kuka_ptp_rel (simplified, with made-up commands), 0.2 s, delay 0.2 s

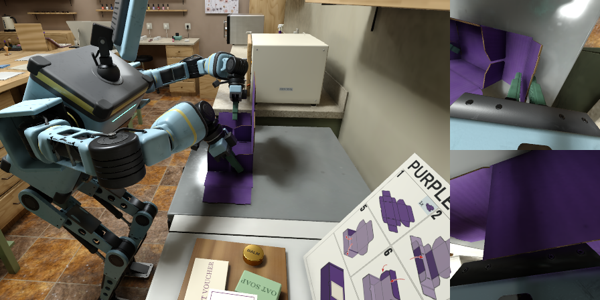R joints 133 30 -95 109 -118 78 -101, 596 -92 22, 58 4 -82, -6 100 0, 2. L joints 133 55 -86 100 113 -79 50, 539 225 62, 4 -44 -90, -8 89 -44, 17. Torso joints 280. Base. Camera 681 -840 491, -15 87 -48, 99 17 0

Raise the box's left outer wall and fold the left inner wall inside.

R: GRIP(0.3)
L: PTP_REL {A1 1.65, A2 -1.72, A3 -0.08, A4 -0.55, A5 -0.72, A6 -2.20, A7 1.79}
L: GRIP(7.4)
